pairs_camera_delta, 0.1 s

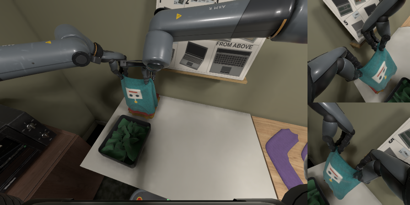R -32 -103 508, -9 57 82, -6 -82 56, 2, tips 20 35 124, 24 53 126, 6 52 125, -13 48 121. L -137 -125 524, 15 62 77, -62 67 -41, 2, tips 12 -35 124, 24 -52 125, 6 -54 127, -13 -48 121. Base. Head 0 49. Camera 640, 0 -66 -75

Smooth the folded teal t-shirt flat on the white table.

R: position x=-7 y=+3 z=+10 rotation rx=+2.0 ry=+0.2 rz=-0.5 grip=-2 thumb thumb_x=+2 thumb_y=+37 thumb_z=-19 index index_x=-2 index_y=-25 index_z=-12 middle middle_x=+0 middle_y=-11 middle_z=-6 ring ring_x=+1 ring_y=+0 ring_z=+0 | L: position x=-7 y=+2 z=+8 rotation rx=+1.7 ry=+0.0 rz=-0.7 grip=-2 thumb thumb_x=+10 thumb_y=-37 thumb_z=-18 index index_x=-2 index_y=+24 index_z=-12 middle middle_x=+0 middle_y=+17 middle_z=-9 ring ring_x=+0 ring_y=+0 ring_z=+0 | base forward=+0 left=+0 turn_left=+0.0
